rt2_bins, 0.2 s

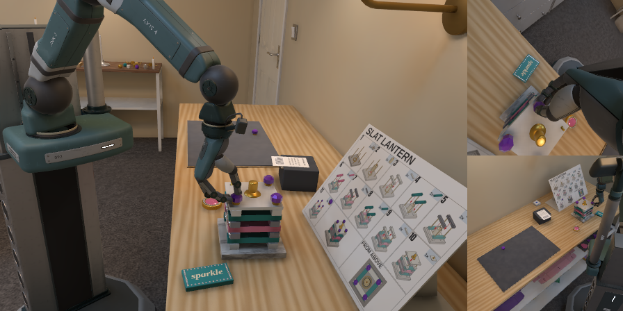R 576 189 159, 32 51 -80, -43 -67 -60, 10, tips 14 34 124, 21 58 125, 4 61 126. Base. Camera 1083 -292 545, -67 63 -39, 67 74 5

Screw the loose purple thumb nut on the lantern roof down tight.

0 126 129 128 128 128 74 255 128 128 128 128 128 128 128 128 128 128 128 128
